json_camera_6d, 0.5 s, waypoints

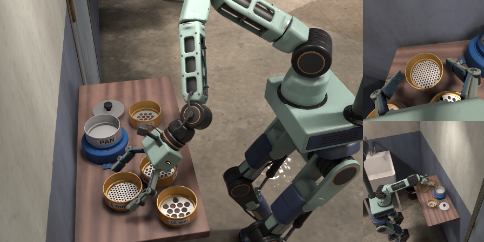R -157 179 1092, -70 68 22, -38 -61 69, 129. Camera 1748, 0 -75 -67
{"arm": {"position": [-0.157, 0.179, 1.092], "rotation": [-0.606, -0.397, -0.690, -0.384, -0.613, 0.690], "gripper": 0.129}}

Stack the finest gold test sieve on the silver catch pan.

{"arm": {"position": [-0.159, 0.183, 1.095], "rotation": [-0.606, -0.397, -0.690, -0.385, -0.612, 0.691], "gripper": 0.065}}
